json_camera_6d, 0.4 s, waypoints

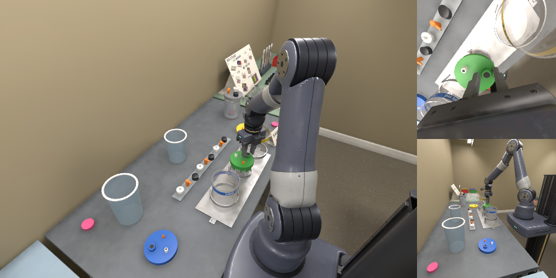R 167 58 936, -3 78 63, 88 -28 38, 32. Base. Camera 1636, 2 -78 -63
{"arm": {"position": [0.167, 0.058, 0.936], "rotation": [-0.477, -0.563, 0.674, 0.878, -0.283, 0.385], "gripper": 0.032}, "base": [0.000, 0.000, 0.000]}

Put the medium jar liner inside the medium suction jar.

{"arm": {"position": [0.107, 0.012, 0.927], "rotation": [-0.477, -0.564, 0.674, 0.878, -0.283, 0.385], "gripper": 0.039}, "base": [0.000, 0.000, 0.000]}
